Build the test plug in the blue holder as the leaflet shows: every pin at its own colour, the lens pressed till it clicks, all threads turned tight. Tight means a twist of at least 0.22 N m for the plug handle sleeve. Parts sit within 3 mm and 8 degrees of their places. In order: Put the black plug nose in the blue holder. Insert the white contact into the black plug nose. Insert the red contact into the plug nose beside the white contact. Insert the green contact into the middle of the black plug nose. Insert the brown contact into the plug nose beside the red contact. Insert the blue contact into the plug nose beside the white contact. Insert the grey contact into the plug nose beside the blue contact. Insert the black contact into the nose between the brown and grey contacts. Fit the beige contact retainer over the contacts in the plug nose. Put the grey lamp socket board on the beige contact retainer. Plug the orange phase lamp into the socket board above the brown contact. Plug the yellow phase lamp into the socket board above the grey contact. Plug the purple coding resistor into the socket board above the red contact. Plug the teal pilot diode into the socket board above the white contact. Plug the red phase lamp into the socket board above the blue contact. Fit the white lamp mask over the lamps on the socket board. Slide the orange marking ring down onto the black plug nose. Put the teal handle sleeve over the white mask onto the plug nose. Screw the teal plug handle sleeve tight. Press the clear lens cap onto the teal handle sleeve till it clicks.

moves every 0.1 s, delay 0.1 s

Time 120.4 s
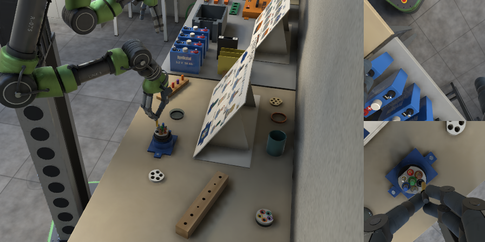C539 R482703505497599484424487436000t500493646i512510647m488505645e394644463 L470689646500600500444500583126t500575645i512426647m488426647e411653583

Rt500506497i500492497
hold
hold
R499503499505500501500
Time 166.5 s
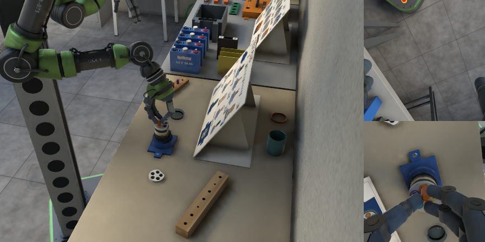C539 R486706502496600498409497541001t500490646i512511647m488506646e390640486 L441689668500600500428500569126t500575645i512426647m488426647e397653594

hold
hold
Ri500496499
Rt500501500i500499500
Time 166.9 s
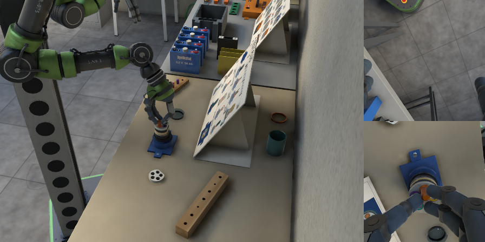C539 R486707502496600498409497541001t500490646i512511647m488506646e390640486 L441689668500600500428500569126t500575645i512426647m488426647e397653594

Rt500499500i500501500m500501500
Rt500498500i500502500m500503500
Rt500496500i500503500m500504500
Rt500496500i500504500m500504500
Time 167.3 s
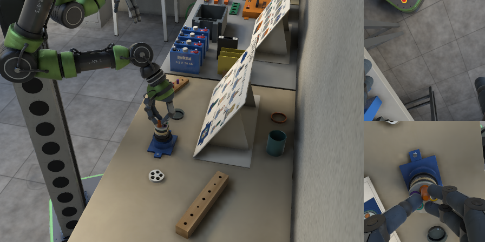C539 R486707502496600498409497541004t500489647i512513647m488507646e390640486 L441689668500600500428500569126t500575645i512426647m488426647e397653594

Rt500496499m500503500
Rt500498499i500499499m500503500
R499498500m500503501
R499490500
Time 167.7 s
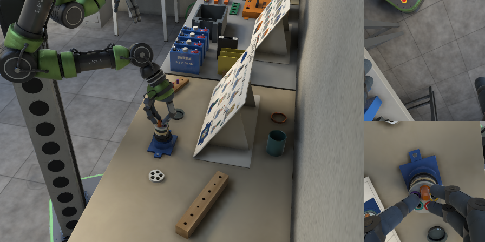C539 R486707502496600498409497541011t500485646i512515647m488511646e390640486 L441689668500600500428500569126t500575645i512426647m488426647e397653594

R500482501t500501500
R500479510
R501483523
R502492541500500501500
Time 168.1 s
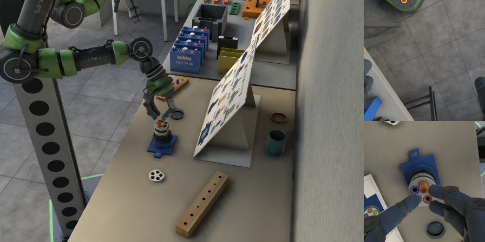C539 R486702504496600498409497541011t500485646i512514646m488513646e390640485 L441689668500600500428500569126t500575645i512426647m488426647e397653594

R503502556500500502500
R503509566501500503500
R503514570
R503516572501500502500
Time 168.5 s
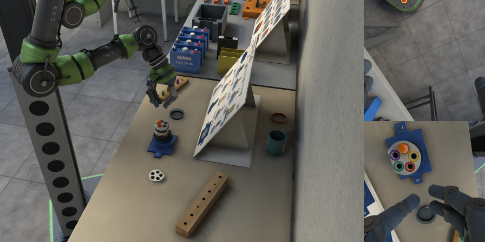C539 R487702521494600498409495541010t500486646i512514646m488513646e405645475 L441689668500600500428500569126t500575645i512426647m488426647e397653594

R502517572500500502500
R502517572500500502500
R501518572
R502518572501500502500
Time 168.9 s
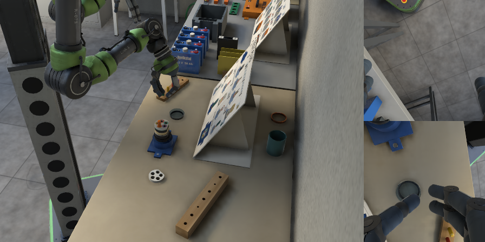C539 R488708545492600498409494541010t500486646i512514646m488513646e424651481 L441689668500600500428500569126t500575645i512426647m488426647e397653594

R502519571501500503500
R502519570
R502519567
R502516557501500501500
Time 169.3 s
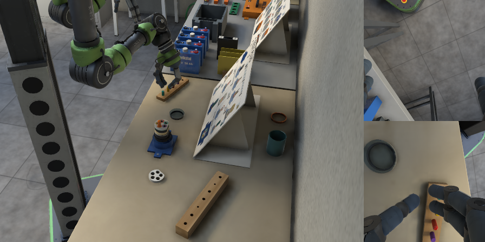C539 R489715568490599498409491541010t500486646i512514646m488513646e437655498 L441689668500600500428500569126t500575645i512426647m488426647e397653594

R501513544501500501500
R501508527
hold
R499500504
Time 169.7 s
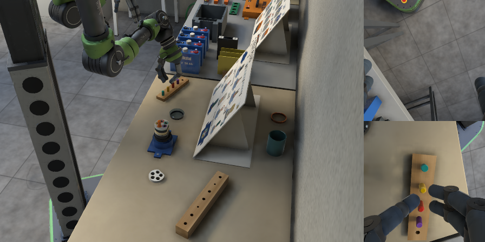C539 R490719582489599499410490541010t500486646i512514646m488513646e444654511 L441689668500600500428500569126t500575645i512426647m488426647e397653594

hold
hold
hold
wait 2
R500500498
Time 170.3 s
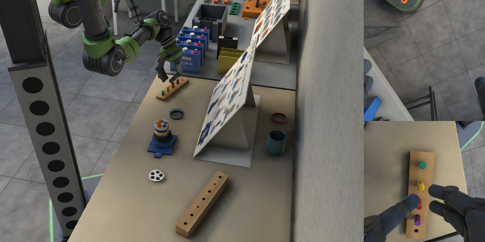C539 R490719583489599499410490541010t500486646i512514646m488513646e444654512 L441689668500600500428500569126t500575645i512426647m488426647e397653594

hold
hold
hold
R500503498t500497500i500502500m500503500
R500506498
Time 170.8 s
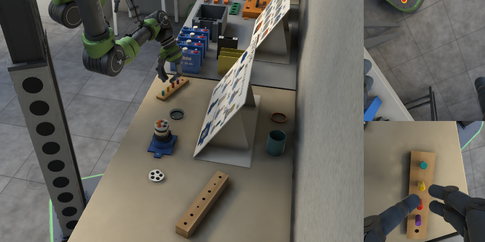C539 R490719582489599499410490541011t500486646i512514646m488513646e444654512 L441689668500600500428500569126t500575645i512426647m488426647e397653594

R500510498
R500512498
R500516499500500500500
R500518499
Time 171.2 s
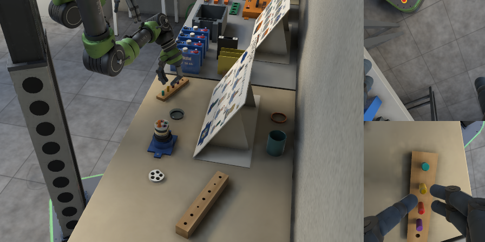C539 R490722582489599499410490541016t500483646i512516647m488516646e444654512 L441689668500600500428500569126t500575645i512426647m488426647e397653594

R499514499
hold
hold
hold
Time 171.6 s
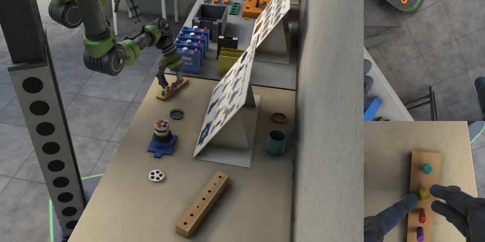C539 R491727582488599499410490541016t500483646i512516647m488516647e445654513 L441689668500600500428500569126t500575645i512426647m488426647e397653594

hold
Rt500506500i500495500m500495500
hold
Rt500506500i500495500m500495500
Rt500506500i500495500m500495500
Rt500501500i500499500m500495500
